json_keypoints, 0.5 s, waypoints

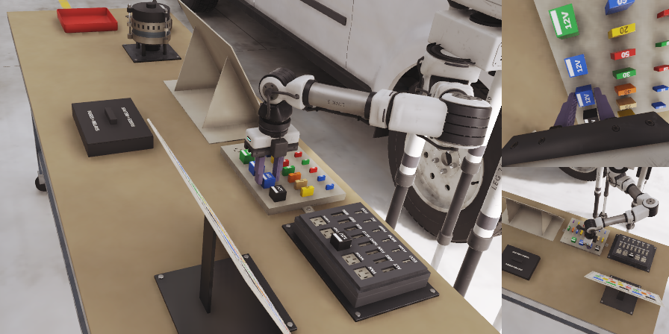R 695 -10 23, 0 0 -100, -100 0 0, 33. Base. Camera 1222 896 687, -40 -75 -52, -90 42 9
{"arm": {"points": [696.1, -10.1, 143.1, 721.8, -10.0, 23.0, 669.2, -9.8, 23.3]}, "base": [0.0, 0.0, 0.000]}

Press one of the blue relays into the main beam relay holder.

{"arm": {"points": [696.0, -9.2, 158.5, 705.4, -9.0, 38.5, 685.4, -8.9, 38.6]}, "base": [0.2, 0.3, 0.000]}
